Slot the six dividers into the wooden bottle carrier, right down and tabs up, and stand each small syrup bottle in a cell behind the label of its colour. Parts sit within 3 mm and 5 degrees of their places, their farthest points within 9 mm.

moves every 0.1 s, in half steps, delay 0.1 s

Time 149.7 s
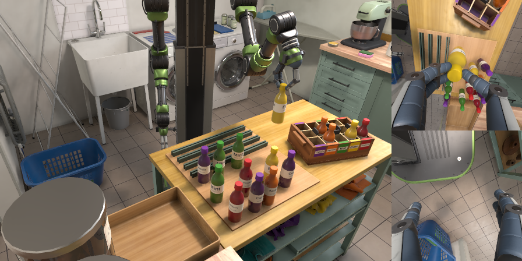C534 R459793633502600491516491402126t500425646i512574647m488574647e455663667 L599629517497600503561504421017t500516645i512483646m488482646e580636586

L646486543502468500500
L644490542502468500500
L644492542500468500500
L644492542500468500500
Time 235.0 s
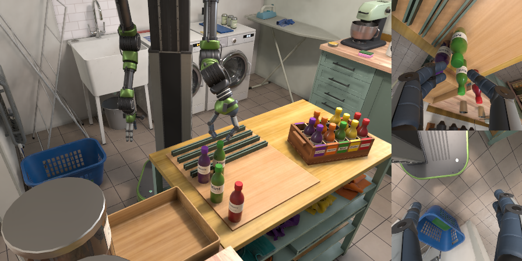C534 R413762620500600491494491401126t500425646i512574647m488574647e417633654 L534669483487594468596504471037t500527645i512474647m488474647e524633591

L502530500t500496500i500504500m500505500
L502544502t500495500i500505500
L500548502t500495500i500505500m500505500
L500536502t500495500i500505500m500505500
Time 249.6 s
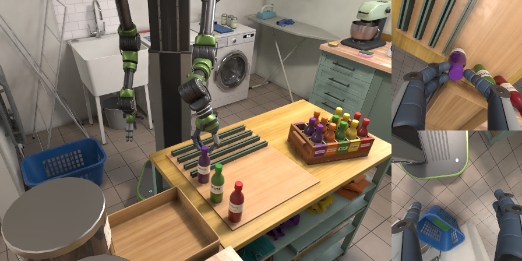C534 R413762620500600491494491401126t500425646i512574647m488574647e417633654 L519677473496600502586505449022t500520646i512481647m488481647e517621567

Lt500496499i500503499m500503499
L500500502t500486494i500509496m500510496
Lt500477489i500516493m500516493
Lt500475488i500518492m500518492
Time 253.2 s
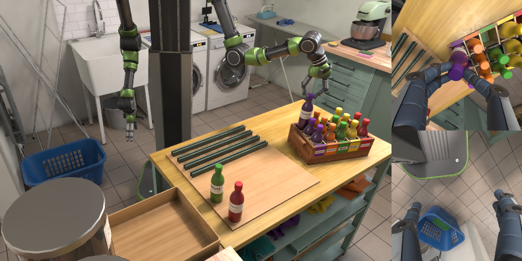C534 R413762620499600491494491401126t500425646i512574647m488574647e417633654 L637653542493600502596507472017t500517644i512483646m488484646e559627594

hold
Lt500478490i500519492
hold
hold
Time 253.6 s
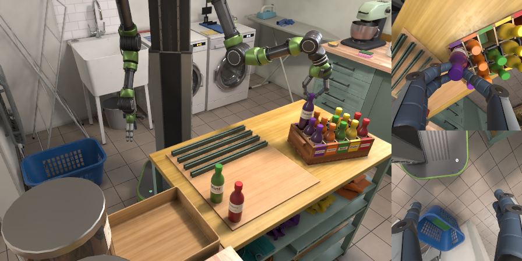C534 R413762620500600491494491401126t500425646i512574647m488574647e417633654 L638653542493600502596507472017t500517645i512483646m488484646e559627594

hold
L496490502
L494488502
hold
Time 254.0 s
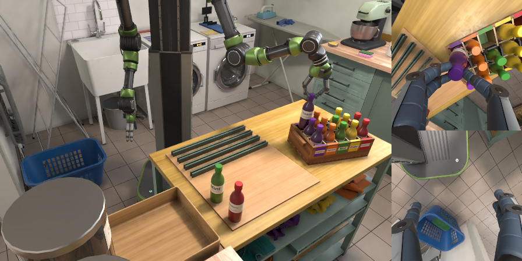C534 R413762620499600491495491401126t500425646i512574647m488574647e417633654 L638653542493600502596507472017t500517645i512483646m488484646e559627594

hold
hold
hold
L496494504
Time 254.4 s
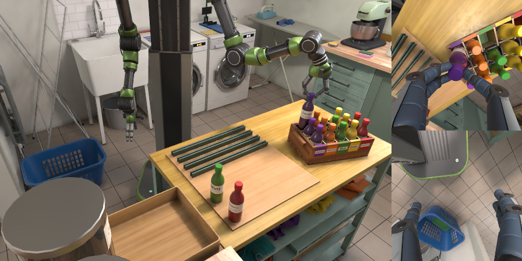C534 R413762620500600491494491401126t500425646i512574647m488574647e417633654 L637653542493600502596507472017t500517645i512483646m488484646e559627594

L494498502502500500500
L494512502
L494532502
L496562502
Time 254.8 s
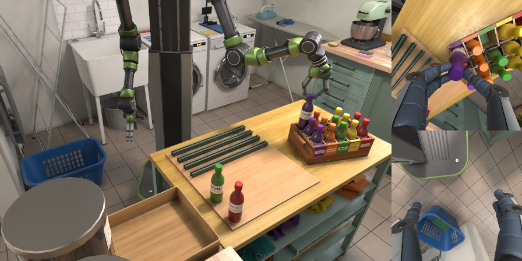C534 R413762620500600491494491401126t500425646i512574647m488574647e417633654 L637654542493600503596507472017t500517645i512483646m488484646e559627594

L498584502
L498594502
L496590504
L496568504
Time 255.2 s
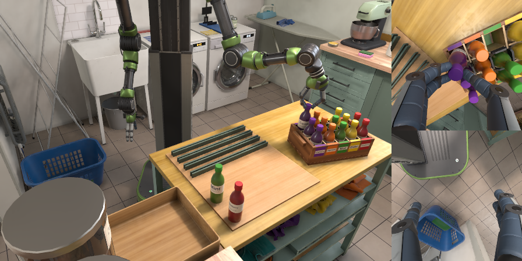C534 R413762620500600491494491401126t500425646i512574647m488574647e417633654 L637668542493600503596508472017t500517645i512483646m488484646e556629596

L496550504t500484494i500515494m500514495
L496528504t500494498i500505498m500505498
Lt500501500i500499500m500499500
Lt500502500i500498500m500498500
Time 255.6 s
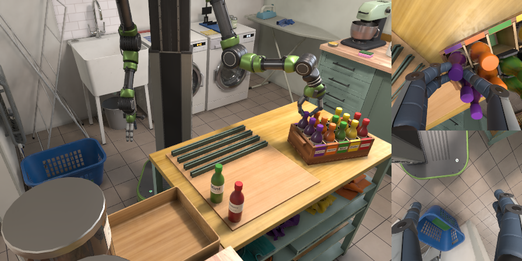C534 R413762620500600491494491401126t500425646i512574647m488574647e417633654 L637676542493600503596507472018t500518645i512482647m488483647e555630597

Lt500503500i500497500m500497500
Lt500504500i500496500m500496500
Lt500506500i500495500m500493500
Lt500504500m500495500
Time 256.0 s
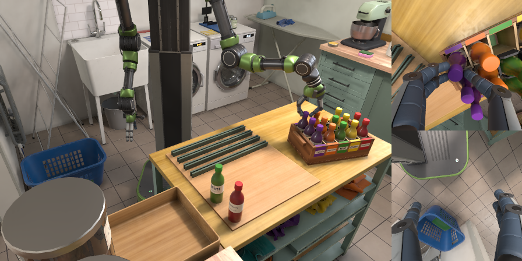C534 R413762620500600491494491401126t500425646i512574647m488574647e417633654 L637677543493600503596507472026t500522645i512479647m488479647e555630597

hold
hold
hold
hold
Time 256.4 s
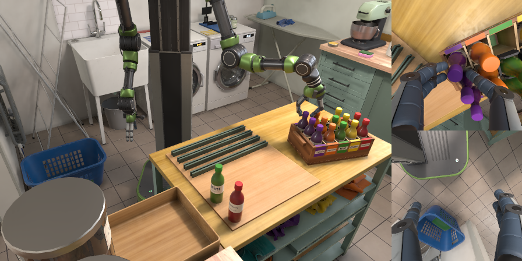C534 R413762620500600491494491401126t500425646i512574647m488574647e417633654 L637677543493600503596507472033t500525645i512476647m488475647e555630597

hold
hold
L500498500
hold
hold
L498498500
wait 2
L494470498
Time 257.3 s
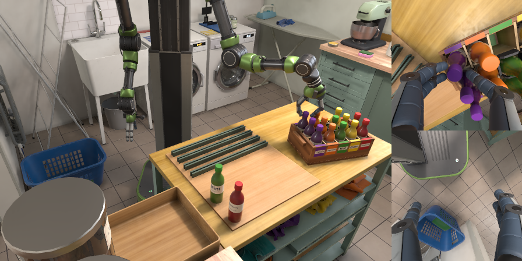C534 R413762620500600491494491401126t500425646i512574647m488574647e417633654 L637677542493600503596507472033t500525645i512476647m488475647e555630597

L484444490500502500500
L456436462500508500500
L424448436500516500500t500502501i500498500m500499500
L398466414500522500500
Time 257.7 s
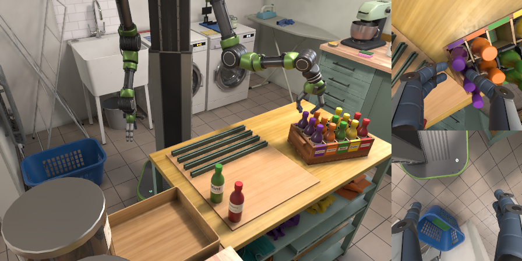C534 R413762620500600491494491401126t500425646i512574647m488574647e417633654 L634670539493600503595507470033t500525645i512476647m488475647e555630596

L386478402500524500500t500502500m500499500
L382488398498524500500
L380492396498524500500
L380496398498524500500
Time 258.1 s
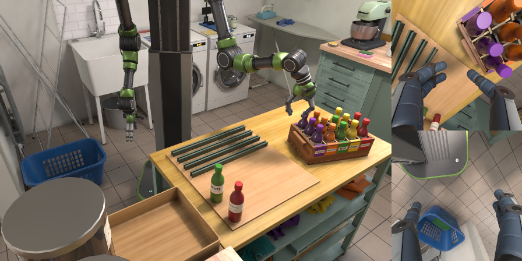C534 R413762620500600491494491401126t500425646i512574647m488574647e417633654 L617667524494600504591507459037t500527645i512474647m488474647e549630593

L382496398498524500500
L382498398498526500500
L382498398498526500500
L380498398498526500500
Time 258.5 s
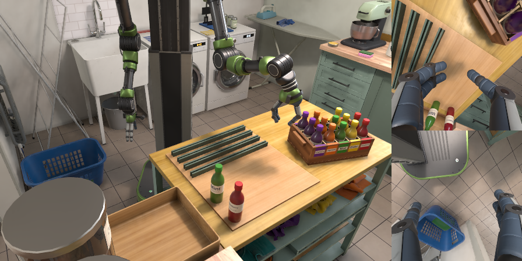C534 R413762620500600491494491401126t500425646i512574647m488574647e417633654 L599667508495600504585506447037t500528645i512474647m488474647e544630588

L380496398498524500500
L380496398498524500500
L382496398498524500500
L382498398498524500500
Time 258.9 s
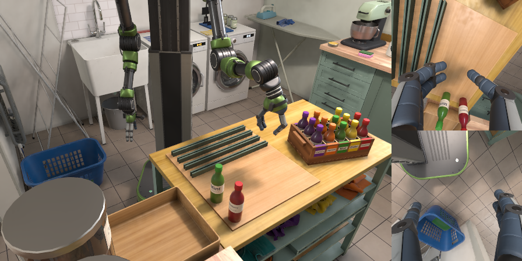C534 R413762620500600491494491401126t500425646i512574647m488574647e417633654 L580667491496600504577506436037t500528645i512474647m488474647e540628581

L382498398498524500500
L382496398498526500500
L382496398498526500500
L382496398498526500500
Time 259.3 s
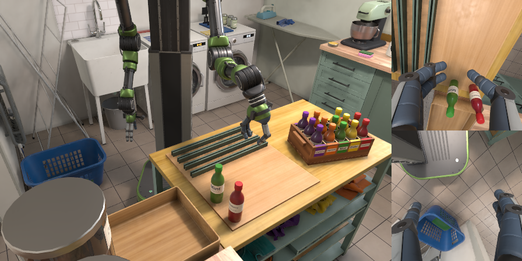C534 R413762620500600491494491401126t500425646i512574647m488574647e417633654 L562667475497600504567505426037t500528645i512474647m488474647e535623571

L382498398498524500500
L382498398498524500500
L384500400498524500500
L396506412498522500500
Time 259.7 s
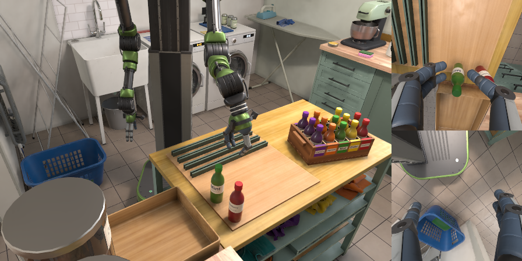C534 R413762620500600491494491401126t500425646i512574647m488574647e417633654 L544667459498600504557505418037t500528645i512474647m488474647e530615559

L412510428498518502500
L442508454498512502500
hold
hold
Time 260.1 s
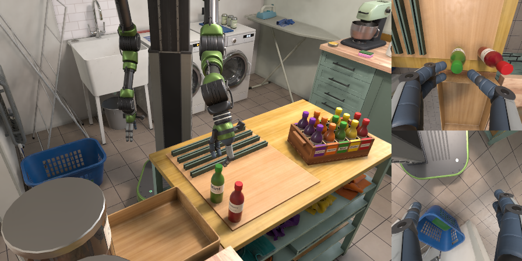C534 R413762620500600491494491401126t500425646i512574647m488574647e417633654 L531668447498600505549505413037t500528645i512474647m488474647e524604547

hold
L500498502498500500500
hold
L500502502
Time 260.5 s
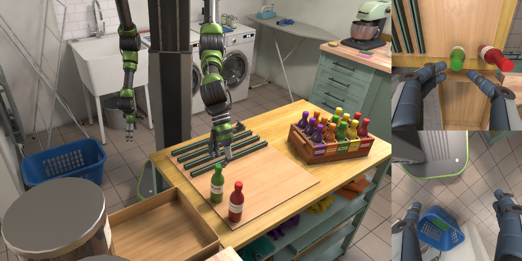C534 R413762620500600491494491401126t500425646i512574647m488574647e417633655 L531668447498600504548504413037t500528645i512474647m488474647e524603546

L500516502
L500532504t500496500i500504500m500505500
L500544504i500505500
L500548504t500496500i500505500m500506500
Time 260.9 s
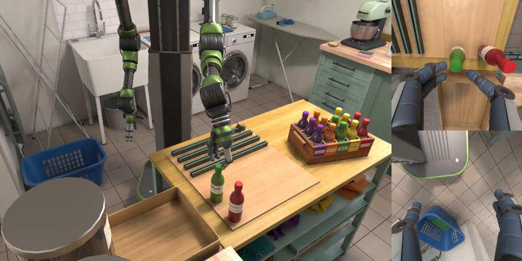C534 R413762620500600491494491401126t500425646i512574647m488574647e417633654 L530671447498600504548504413033t500526645i512476647m488476647e524603546

L500536504t500496500i500505500m500506500
L500520502t500496500i500505500m500506500
Lt500496500i500505500m500506500
Lt500496501i500501500m500501500
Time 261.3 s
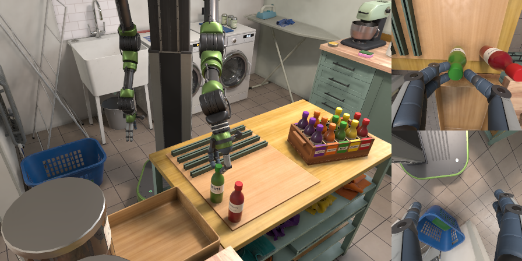C534 R413762620500600491494491401126t500425646i512574647m488574647e417633654 L530677447498600504549504413022t500521645i512481647m488482647e524601545

Lt500501500i500501499m500502499
Lt500492497i500508497m500508497
Lt500483493i500516495m500516494
L500500502t500477489i500520493m500520492
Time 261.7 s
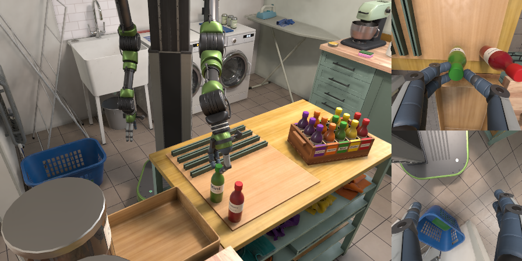C534 R413762620500600491494491401126t500425646i512574647m488574647e417633654 L530677447498600503549504413019t500519645i512482646m488484646e524601545

L500494502
L500470502
L500436502
L500392500i500519492
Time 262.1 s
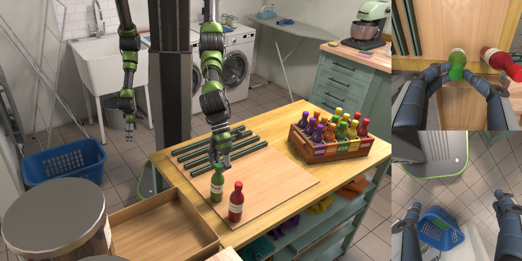C534 R413762620500600491494491401126t500425646i512574647m488574647e417633654 L531676447498600504549505413017t500518644i512483647m488485646e524601545

L500358502
L502336510
L506330514498496500500
L518332520500492500500
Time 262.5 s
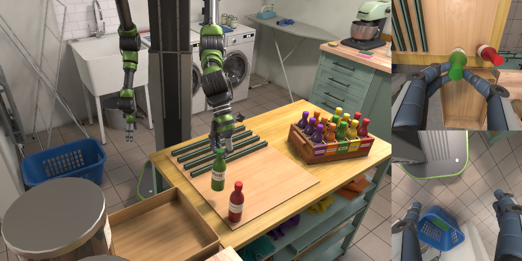C534 R413762620500600491494491401126t500425646i512574647m488574647e417633655 L531657447498600503549504413017t500518644i512483647m488485646e524604547

L532342528500484500500
L554358544500476500500
L574376560500466500500
L594406576502458500500
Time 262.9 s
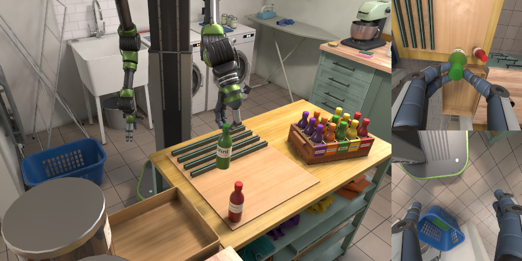C534 R413762620500600491494491401126t500425646i512574647m488574647e417633655 L536634451497600502556503417017t500518644i512483647m488485646e525604547

L606432586502452500500
L616456592502448500500
L620472594502446500500
L620484596502446500500
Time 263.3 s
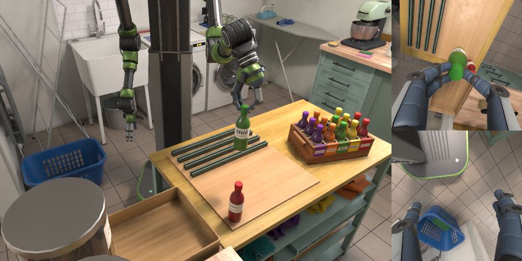C534 R413762620500600491494491401126t500425646i512574647m488574647e417633655 L552624464496600502575504433017t500518644i512483647m488485646e531607550

L620490596502446500500
L620492596500446500500
L620494596500446500500
L620494596500446500500
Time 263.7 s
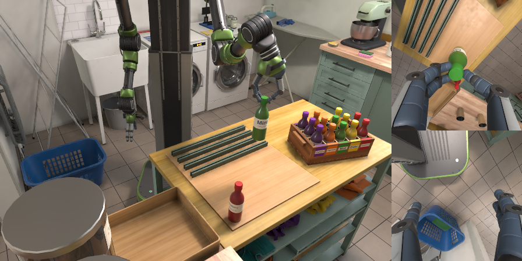C534 R413762620500600491494491401126t500425646i512574647m488574647e417633655 L571624478495600501590505458017t500518644i512483647m488485646e539611556

L618494596502446500500
L618492596502446500500
L616492596502446500500
L616492596500446500500
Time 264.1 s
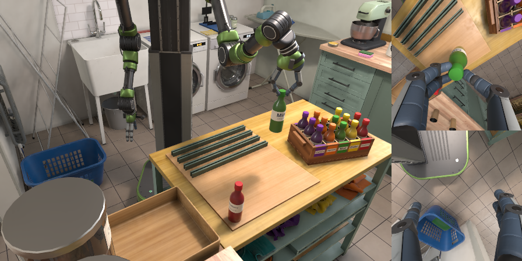C534 R413762620500600491494491401126t500425646i512574647m488574647e417633654 L590624492495600500599505485017t500518644i512483647m488485646e547614561

L616492596500446500500
L616492598500446500500
L616492596500446500500
L616492596500446500500
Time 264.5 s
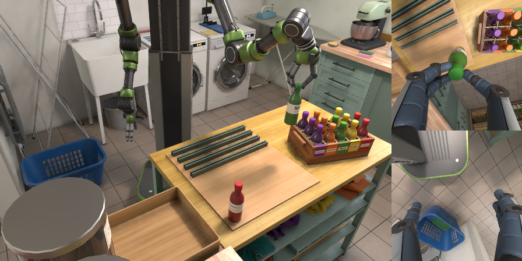C534 R413762620500600491494491401126t500425646i512574647m488574647e417633654 L609624507494600498599506514017t500518644i512483647m488485646e555615566

L616492596500446500500
L616490596500446500500
L616490596500446500500
L616492596498446498500
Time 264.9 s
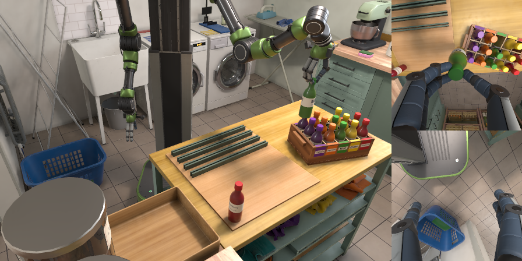C534 R413762620500600491494491401126t500425646i512574647m488574647e417633654 L627624521494600497590507542017t500518644i512483647m488485647e565613571

L616492596498446498500
L616492598498446498500
L614492596498446498500
L612504594500448500500
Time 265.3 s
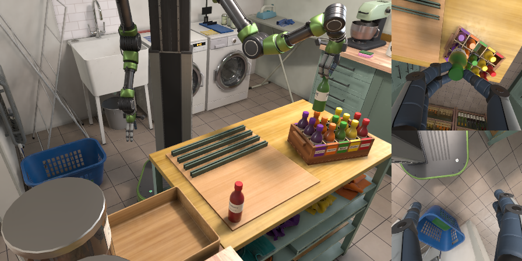C534 R413762620500600491494491401126t500425646i512574647m488574647e417633654 L646624535496600494574507567016t500518644i512483647m488485647e575609575

L606524590502452502500
L584560572502462502500
L556594550502472502500
L528608528
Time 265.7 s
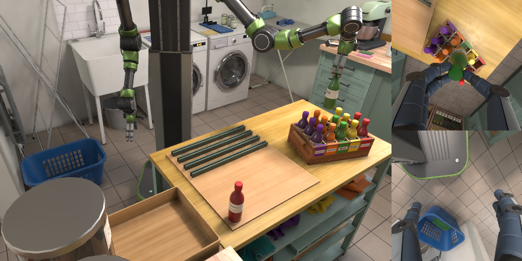C534 R413762620500600491494491401126t500425646i512574647m488574647e417633654 L662630548496600494556507583016t500517644i512483647m488485647e585603580

L510602514
L500570506
Lt500479491i500520491
hold
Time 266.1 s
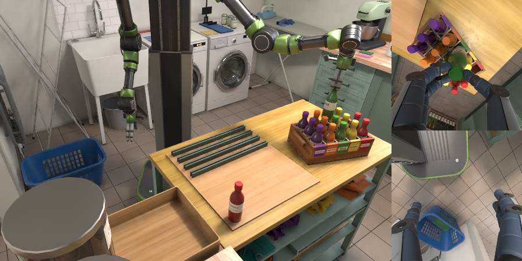C534 R413762620500600491494491401126t500425646i512574647m488574647e417633654 L665646550496600494551507586016t500517644i512483647m488485647e585605582

hold
hold
hold
hold
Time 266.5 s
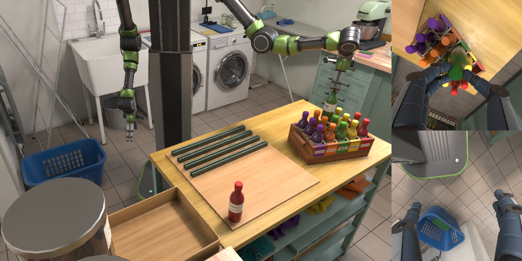C534 R413762620499600491494491401126t500425646i512574647m488574647e417633654 L665647550496600494552507585016t500518644i512483647m488485647e585605583

hold
L494490502
L494488502
hold
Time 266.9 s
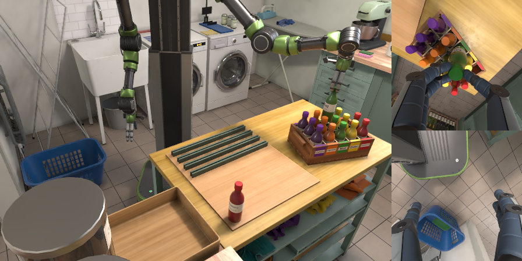C534 R413762620499600491494491401126t500425646i512574647m488574647e417633654 L665647550496600494552507585016t500518644i512483647m488485647e585605583

hold
hold
L498492502
L498498502
L498508502
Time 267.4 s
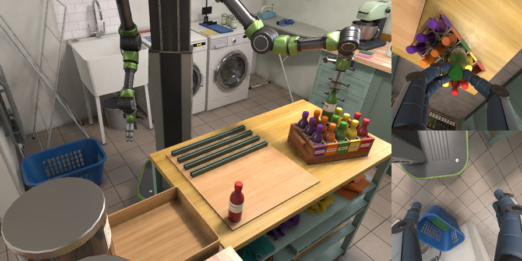C534 R413762620499600491494491401126t500425646i512574647m488574647e417633654 L665647550496600494552507585016t500518644i512483647m488485647e585606583

L496520502
L496528502
L496534502
L498542502
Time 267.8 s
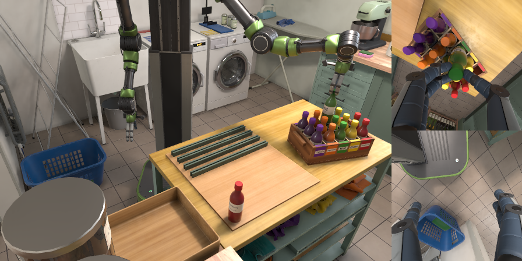C534 R413762620500600491494491401126t500425646i512574647m488574647e417633654 L665651550496600494552507585016t500518644i512483647m488485647e584606583

L498554502
L498572502
L496586504
L496586504
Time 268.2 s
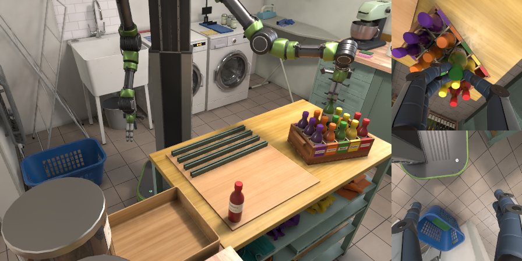C534 R413762620500600491494491401126t500425646i512574647m488574647e417633654 L665662550496600494552507585016t500518644i512483647m488485647e584607583

L496576504
L496554502
L496540502t500484493i500516493m500514494
L496522502t500495498i500505498m500505498
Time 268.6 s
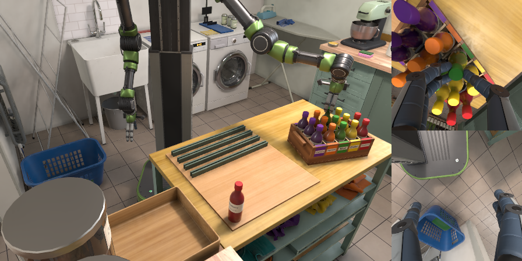C534 R413762620499600491494491401126t500425646i512574647m488574647e417633654 L665675550496600494551507585017t500518644i512483647m488485647e584606583

Lt500501500i500499500m500499500
L496500504t500502500i500498500m500498500
Lt500503500i500497500m500497500
Lt500504500i500496500m500496500
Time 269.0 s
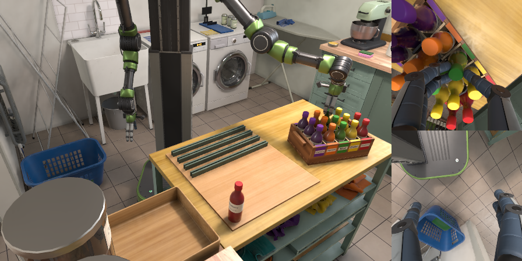C534 R413762620500600491494491401126t500425646i512574647m488574647e417633654 L665676549497600494552507585021t500520645i512481647m488483647e585605582

Lt500506501i500494500m500492500
Lt500503501i500496500m500492500
Lm500495500
Lt500501500m500499500
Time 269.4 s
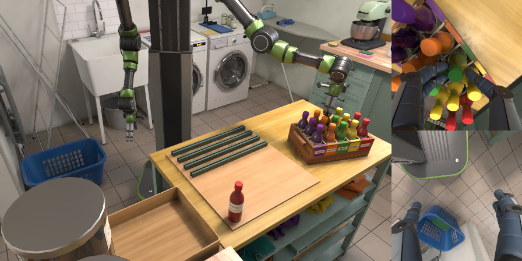C534 R413762620500600491495491401126t500425646i512574647m488574647e417633654 L665677550496600494552507585033t500525645i512476647m488475647e585605582

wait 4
L500498502
L500500502
hold
hold
